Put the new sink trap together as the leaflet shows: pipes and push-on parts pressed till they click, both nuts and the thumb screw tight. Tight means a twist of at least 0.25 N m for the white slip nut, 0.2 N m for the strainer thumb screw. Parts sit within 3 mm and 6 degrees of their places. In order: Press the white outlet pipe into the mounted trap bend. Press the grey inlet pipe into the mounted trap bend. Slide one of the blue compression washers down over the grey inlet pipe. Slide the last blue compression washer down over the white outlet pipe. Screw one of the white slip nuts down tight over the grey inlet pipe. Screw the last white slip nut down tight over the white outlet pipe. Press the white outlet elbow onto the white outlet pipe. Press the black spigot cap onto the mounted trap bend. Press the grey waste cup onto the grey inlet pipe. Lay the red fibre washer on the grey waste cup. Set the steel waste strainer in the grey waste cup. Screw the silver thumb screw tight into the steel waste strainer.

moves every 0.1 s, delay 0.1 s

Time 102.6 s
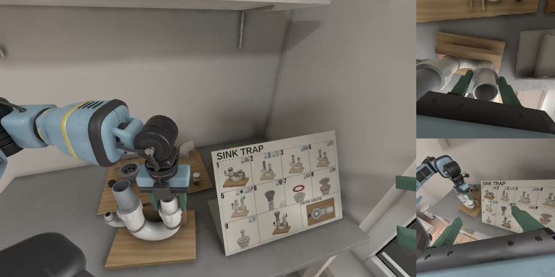C534 R567553289432540561568505573110e625582202 L474599321500600500599500490058e397538318

L499502499499556500500e500501500
L498502500499556501500
L498502500499557501500
L498502500499556500500e501502500
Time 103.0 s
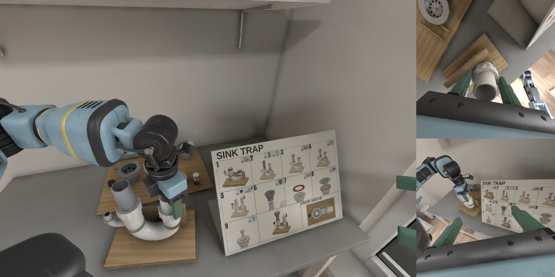C534 R567552289432540561568505573110e625582202 L474599321500600500559500420058e397539318

L498502500499556500500
L498502501499556501500e500500500
L498502501499556501500
L498502501499556501500
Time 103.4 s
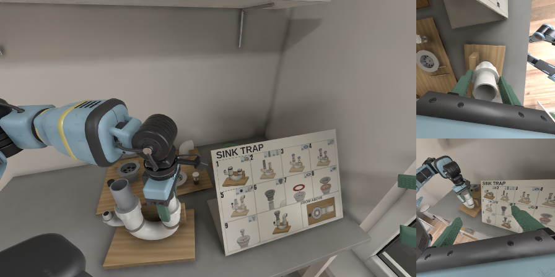C534 R567551289432540561568505573110e625582203 L474598321500600500480501402058e397539318

L499501501499556501500e499500500
L499501501499556501500
L499501501499556501500
L499501501499556501500
